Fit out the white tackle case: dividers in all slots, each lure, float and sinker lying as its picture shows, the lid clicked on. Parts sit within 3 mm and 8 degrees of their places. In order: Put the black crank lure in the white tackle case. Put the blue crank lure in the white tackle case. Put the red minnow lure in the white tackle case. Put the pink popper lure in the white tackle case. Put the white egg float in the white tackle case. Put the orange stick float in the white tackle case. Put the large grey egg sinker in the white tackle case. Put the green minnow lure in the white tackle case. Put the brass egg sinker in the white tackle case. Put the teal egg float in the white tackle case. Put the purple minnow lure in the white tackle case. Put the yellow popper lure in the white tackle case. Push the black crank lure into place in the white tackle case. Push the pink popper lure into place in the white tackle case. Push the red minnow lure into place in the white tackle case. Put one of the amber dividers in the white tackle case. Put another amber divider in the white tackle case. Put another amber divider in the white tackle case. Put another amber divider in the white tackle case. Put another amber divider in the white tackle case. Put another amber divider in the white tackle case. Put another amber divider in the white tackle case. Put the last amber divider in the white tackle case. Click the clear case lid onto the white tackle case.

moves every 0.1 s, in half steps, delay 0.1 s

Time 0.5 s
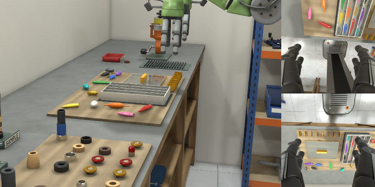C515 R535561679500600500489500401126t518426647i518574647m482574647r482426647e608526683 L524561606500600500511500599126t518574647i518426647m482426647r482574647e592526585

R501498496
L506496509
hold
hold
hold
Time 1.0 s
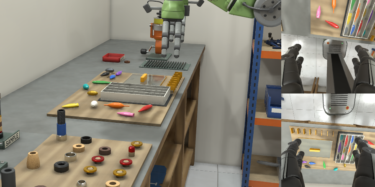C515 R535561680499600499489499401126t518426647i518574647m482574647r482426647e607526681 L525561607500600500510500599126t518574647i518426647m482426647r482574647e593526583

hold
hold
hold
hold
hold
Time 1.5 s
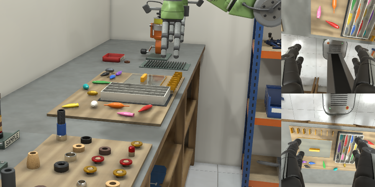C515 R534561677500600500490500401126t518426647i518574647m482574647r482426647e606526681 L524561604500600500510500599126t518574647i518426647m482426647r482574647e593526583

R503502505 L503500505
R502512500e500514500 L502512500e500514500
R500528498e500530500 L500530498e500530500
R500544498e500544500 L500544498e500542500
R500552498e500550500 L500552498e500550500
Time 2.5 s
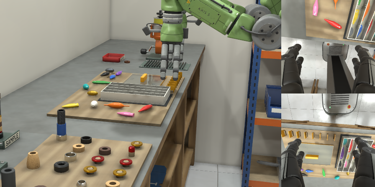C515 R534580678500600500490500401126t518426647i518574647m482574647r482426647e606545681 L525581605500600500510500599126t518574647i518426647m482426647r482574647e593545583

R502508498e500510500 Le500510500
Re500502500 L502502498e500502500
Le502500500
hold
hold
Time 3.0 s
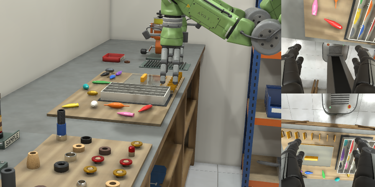C515 R534580678500600500490500401126t518426647i518574647m482574647r482426647e606546681 L525581605500600500510500599126t518574647i518426647m482426647r482574647e593546583

R465504509500502500500t500504500i500496500m500496500r500504500
R426508521500506500500t500510500i500490500m500490500r500510500
R392510536500508502500t500511500i500489500m500489500r500511500e399498505
R373512548502510502500t500510500i500489500m500489500r500511500e387486511
R391516560501514504500t500507500i500489500m500489500r500511500e404488516
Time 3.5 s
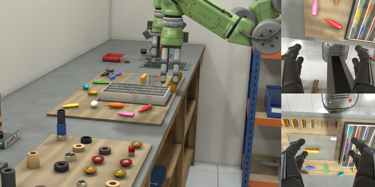C515 R513583685500600500484500401106t518439647i518561647m482561647r482439647e586545681 L525581605500600500510500599126t518574647i518426647m482426647r482574647e593546583

R428518570501516506500t500505500i500489500m500489500r500511500
R468520571501518506500t500505500i500489500m500489500r500511500
R495520562501520504500t500506500i500489500m500489500r500511500
R474522562501520504500t500508500i500489500m500489500r500511500
R434522568501518504500t500508500i500496500m500496500r500504500
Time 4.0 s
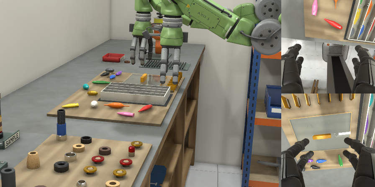C515 R501589703498600500468500405079t518449647i518544647m482544647r482456647e574547687 L525581605500600500510500599126t518574647i518426647m482426647r482574647e593546583

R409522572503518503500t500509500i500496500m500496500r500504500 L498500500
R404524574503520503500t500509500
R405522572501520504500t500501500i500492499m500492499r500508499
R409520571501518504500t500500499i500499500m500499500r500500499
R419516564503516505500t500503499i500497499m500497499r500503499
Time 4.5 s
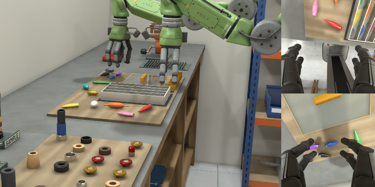C515 R472596724498600502450500413065t518457647i518538647m482538647r482462646e550543698 L524581605500600500510500599126t518574647i518426647m482426647r482574647e593546583

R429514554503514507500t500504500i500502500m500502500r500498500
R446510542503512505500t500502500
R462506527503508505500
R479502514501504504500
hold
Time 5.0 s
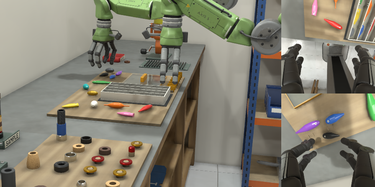C515 R461599732496600503443500418063t518460646i518539647m482539647r482461646e537534704 L524581605500600500510500599126t518574647i518426647m482426647r482574647e593546582

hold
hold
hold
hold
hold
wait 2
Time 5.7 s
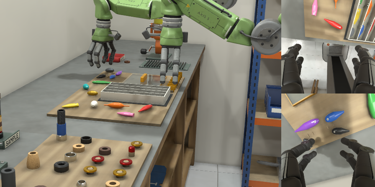C515 R461599732495600503443500418063t518460646i518539647m482539647r482461646e537534704 L524581605500600500510500599126t518574647i518426647m482426647r482574647e593546583

R500484500500500498500
R500470502
R497456503498500498500
R497446505497500495500
R495438505497500495500
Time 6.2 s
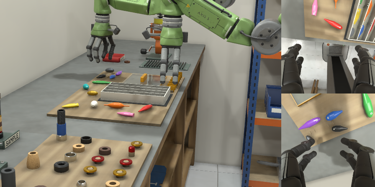C515 R460590733497600502443500418063t518460646i518539647m482539647r482461646e535528706 L525581605500600500510500599126t518574647i518426647m482426647r482574647e593546582

R497440505497500495500
R497450503
R500464502498500498500
R502482500
hold
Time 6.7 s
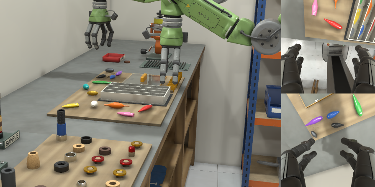C515 R459579735500600500443500418063t518460646i518539647m482539647r482461646e531519707 L525581605500600500510500599126t518574647i518426647m482426647r482574647e593546582

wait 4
R503498497
R505498497
hold
hold
hold
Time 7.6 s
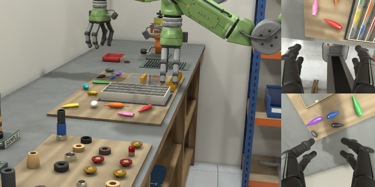C515 R459579735500600500443500418063t518460646i518539647m482539647r482461646e532520707 L525581605500600500510500599126t518574647i518426647m482426647r482574647e593546582

R502510490
R500524482500500502500
R500540471501500504500
R499550465503500505500
R498556461503500505500
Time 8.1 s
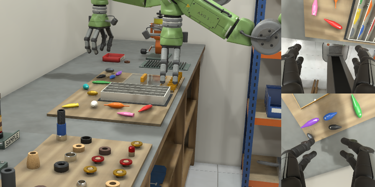C515 R459588729498600501443500418063t518460646i518539647m482539647r482461646e533527704 L525581605500600500510500599126t518574647i518426647m482426647r482574647e593546582

R498556461503502505500
R501546467503502505500
R501530478
R502514490
R503502497
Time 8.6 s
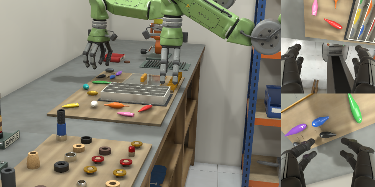C515 R458599722495600503443500418063t518460646i518539647m482539647r482461646e535534700 L525581605500600500510500599126t518574647i518426647m482426647r482574647e593546582

R502498498
hold
R502500498
R502516500
R502532500
R504538501
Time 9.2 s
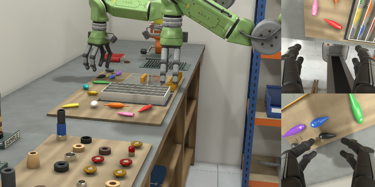C515 R458603722495600503443500418063t518460646i518539647m482539647r482461646e535535700 L525581605500600500510500599126t518574647i518426647m482426647r482574647e593546582

R502534500
R502528498
R502516498
R502508498
hold
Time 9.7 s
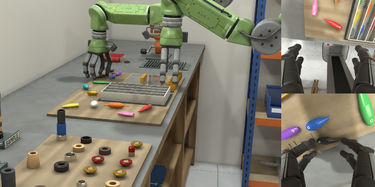C515 R458609722495600503443500418063t518460646i518539646m482539647r482461646e535536700 L525581605500600500510500599126t518574647i518426647m482426647r482574647e593546582

R504502499502500500500
hold
hold
Rt500503500i500497500m500497500r500503500
Rt500505500i500495500m500495500r500505500
Rt500505500m500495500
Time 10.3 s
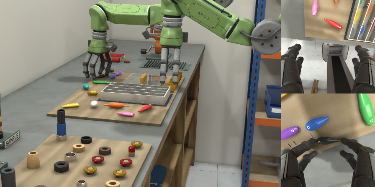C515 R458609722495600503443500418059t518464646i518538646m482536647r482464646e535537700 L525581605500600500510500599126t518574647i518426647m482426647r482574647e593546583

Rt500505500m500495500r500505500
Ri500495500
hold
Rt500501500i500499500
Rt500503500i500497500m500496500r500503500
hold
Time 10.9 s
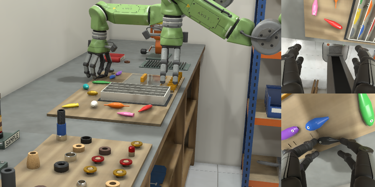C515 R458609722495600503443500418053t518467646i518536646m482532647r482468646e535537700 L525581605500600500510500599126t518574647i518426647m482426647r482574647e593546583

Ri500496500m500497499r500503499
Rt500503499i500495500m500497499r500503499
hold
Rt500502500i500496500m500500501
R504500501t500500501i500498501m500502501r500498501
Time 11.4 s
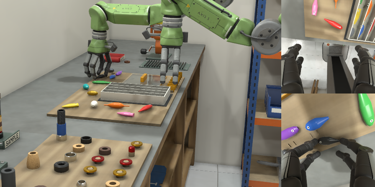C515 R458609722495600503443500418051t518468646i518536646m482528646r482472646e535537700 L525581605500600500510500599126t518574647i518426647m482426647r482574647e593546583

R504490501i500498500
R504476499
R502454498t500501499
R506444493500494500500i500499500
R518448465500470500500
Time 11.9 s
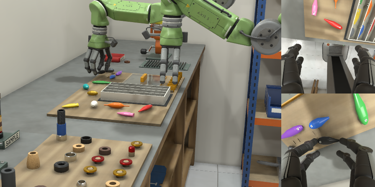C515 R458601722495600503444500417052t518467647i518535646m482529647r482470647e536536699 L524581605500600500510500599126t518574647i518426647m482426647r482574647e593546583

R533466433500442500500
R543486413500422500500t500502500i500498500r500501500
R550498402500412498500i500497500m500499500
R550504398500410498500
R548504400500410498500
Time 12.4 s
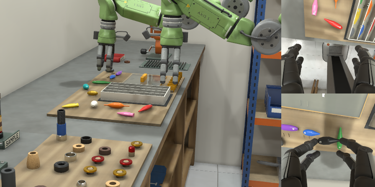C515 R469597700493600500511500401051t518468647i518535647m482529647r482471647e549545689 L525581605500600500510500599126t518574647i518426647m482426647r482574647e593546583

R548504400500408498500
R550504398498408498500i500498500m500501500r500499500
R550504400498410498500t500501500
R547504404498412500500
R541504415498422500500
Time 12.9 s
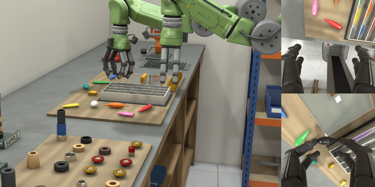C515 R483598673496600495582501443052t518468647i518535647m482529647r482470647e561549679 L525581605500600500510500599126t518574647i518426647m482426647r482574647e593546583

R534502429500436498500
R525502448500452498500
R518502465498468500500
R512500484498484500500
R505498495
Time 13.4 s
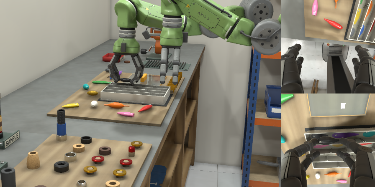C515 R489598660499600494598500480052t518468647i518535647m482529647r482470647e565549675 L524581605500600500510500599126t518574647i518426647m482426647r482574647e593546583

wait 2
Ri500499500
hold
R502500502
hold
R502498502
hold
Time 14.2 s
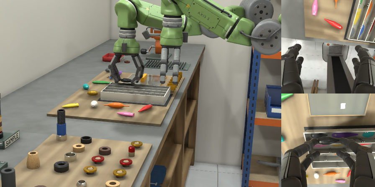C515 R489599660499600494598500479052t518468647i518536647m482529647r482470647e565549675 L525581605500600500510500599126t518574647i518426647m482426647r482574647e593546583

hold
hold
R502514498
R502528498
R502530498
R500522500
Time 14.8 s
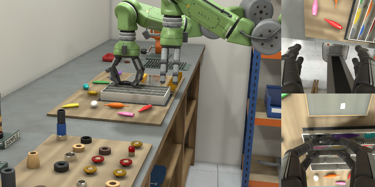C515 R489603660499600494598500479052t518468647i518536647m482529647r482470647e565551675 L525581605500600500510500599126t518574647i518426647m482426647r482574647e593546583

R500518500
R502516500
hold
hold
R502500500
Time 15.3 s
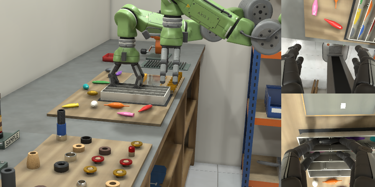C515 R489607660499600494598500479052t518468647i518536647m482529647r482470647e566552675 L525581605500600500510500599126t518574647i518426647m482426647r482574647e593546583

hold
Rt500501500
Ri500499500
Rt500499500i500501500
Rt500498500i500502500m500502500r500498500
Rt500497500i500502500m500503500r500497500
Rt500496500i500504500m500507500r500494500
Ri500502500r500494500
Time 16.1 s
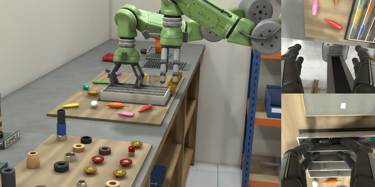C515 R489607660499600494598500479057t518465647i518538647m482533647r482467646e566552675 L525581605500600500510500599126t518574647i518426647m482426647r482574647e593546583

Ri500500499m500505500
R502498500500500502500i500498500
R500496500502500509500
R498494502503500515500i500499500
R496490501505500524500
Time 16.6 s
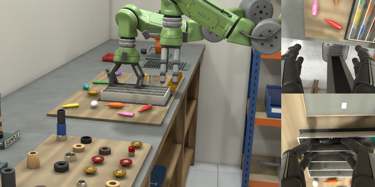C515 R488607660495600495598504479058t518463647i518537647m482537647r482463646e568554675 L524581605500600500510500599126t518574647i518426647m482426647r482574647e593546583

R493490503507500532500
R491490502509502535500
R491490502507502532500
R489492504505500524500
R487496503501500515500
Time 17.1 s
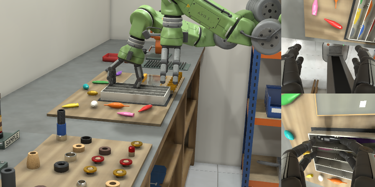C515 R485604661467595501593532480058t518463647i518537647m482537647r482463646e580560676 L525581605500600500510500599126t518574647i518426647m482426647r482574647e593546583

R483498503501500506500
R485500505
R491498504
R500494502
R504482499
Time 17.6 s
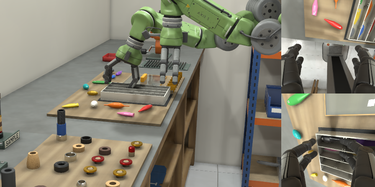C515 R481604662464593502591536480058t518463647i518537647m482537647r482463646e578560676 L524581605500600500510500599126t518574647i518426647m482426647r482574647e593546583

R506468499
R504460499
R502462498
R502476500
hold
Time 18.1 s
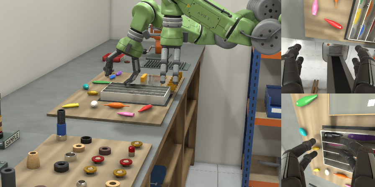C515 R482595662463593502591536480058t518463647i518537647m482537647r482463646e578558675 L525581605500600500510500599126t518574647i518426647m482426647r482574647e593546583

hold
hold
R498496508498508498500t500497500i500503500m500503500r500497500 L489506494t500497500i500503500m500503500r500497500
R494494517495520495500t500492500i500508500m500508500r500492500 L474514488t500492500i500509500m500509500r500491500
R490496528491532492500t500487500i500514500m500513500r500487500 L457524483t500488500i500512500m500512500r500488500
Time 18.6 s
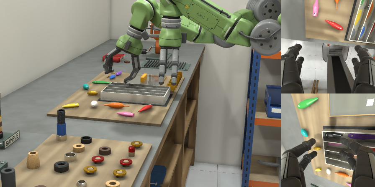C515 R481594664466594503590533470069t518457647i518542647m482542647r482458647e576557675 L521583603500600500510500599119t518568647i518433647m482433647r482567647e591547583

R486500538488542487500t500484500i500517500m500516500r500484500 L438532474t500490500i500511500m500511500r500489500e453514510
R481498549483552486500t500483500i500518500m500518500r500482500 L404540471t500492500i500510500m500510500r500490500e428506513
R480498557478562487500t500483500i500518500m500518500r500482500e474490509 L382544471t500494500i500504500m500504500r500496500e405500512
R478498563476566489500t500482500i500517500m500518500r500482500 L404540469t500495500i500504500m500504500r500496500
R478496565474568488500t500491500i500512499m500512499 L446532468t500500501i500510501m500510501r500490501
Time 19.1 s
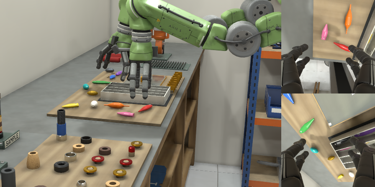C515 R476595677478598500567515427121t518431647i518568647m482568647r482432647e565553679 L497594596502600500510500599097t518556647i518443647m482443647r482557647e571549585

R480494565473568494500t500494499 L477524473t500504500i500501500m500501500r500499500
R482496564473568500500t500497499 L494516480t500499499i500499499m500499499r500501499
R483496562475568503500t500498500i500501500 L500508490t500490500i500512500m500512500r500488500
R481496561476564505500 Lt500498500i500499500m500499500r500501500
R482498553480556508500t500501500 Lt500501500
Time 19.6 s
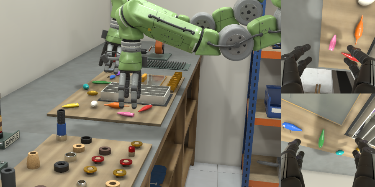C515 R469594694476597489510491401126t518425647i518574646m482574646r482426647e558553688 L494598591500600500510500599083t518552647i518452647m482452647r482547647e569551584

R487498542482548508500
R491498531488536508500
R495498522492524507500
R500498510497512503500
R502498502500504502500
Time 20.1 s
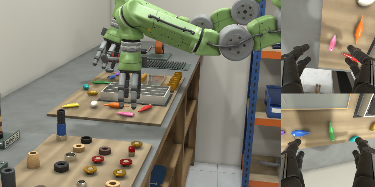C515 R466594702467594487481480404126t518426646i518574646m482574646r482426647e559555692 L494598591500600500510500599093t518555647i518446647m482446647r482554647e569551585

hold
hold
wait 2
L504498499
L504496499
hold
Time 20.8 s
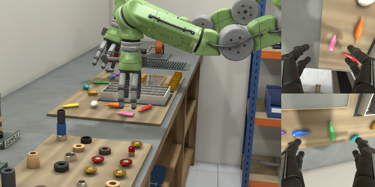C515 R466594702467594487481480404126t518426646i518574646m482574646r482426647e560555692 L494598591500600500510500599093t518555647i518446647m482446647r482554647e570551585

hold
hold
R502512500500498500500
R502526502
R502528502
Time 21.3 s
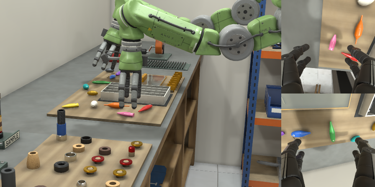C515 R466597702467594487482480404126t518426646i518574646m482574646r482426647e560556692 L494598591500600500510500599093t518555647i518446647m482446647r482554647e570551585

R502524500
R502516498
R501512496
R500506490
R499502484
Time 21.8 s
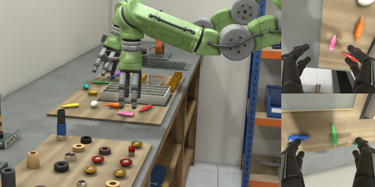C515 R466601701467594487482481404126t518425646i518574646m482574646r482426647e560557691 L494598591500600500510500599093t518555647i518446647m482446647r482554647e570551585

R497498483
R499492487t500502501
R499492494
hold
R502498498
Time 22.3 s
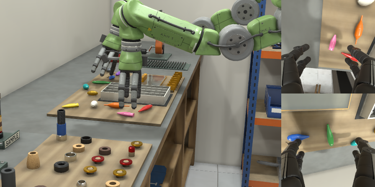C515 R465600699467594487482480404126t518427647i518574646m482574646r482426647e560557690 L494598591500600500510500599093t518555647i518446647m482446647r482554647e570551585

Rt500499500
R502496498t500503500i500497500m500497500r500502500
R502488500t500508500i500491500m500491500r500508500
R502478502t500512500i500488500m500488500r500511500
R504472511503500495500t500510500i500489500m500488500r500510500
R505474524506500489500t500507500i500489500m500488500r500510500
